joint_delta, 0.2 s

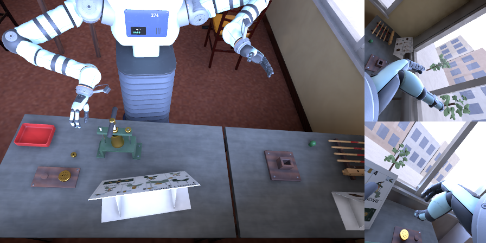R joints 41 73 -65 134 31 -105 146, 448 -296 328, 51 -7 -86, 75 -46 48, 34, tips 12 16 104, 20 62 105, 5 63 105. L joints -13 117 17 138 37 -78 -117, 456 361 617, 94 -28 17, -33 -88 35, 81, tips 13 10 103, 18 -89 104, 3 -89 105. Torso joints 376. Base. Camera 954 -74 1094, -52 21 -83, 18 98 13

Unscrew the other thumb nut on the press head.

R540421533520602401499501t500500500i500500500m500500500 L498501499499498501502500 B500500500
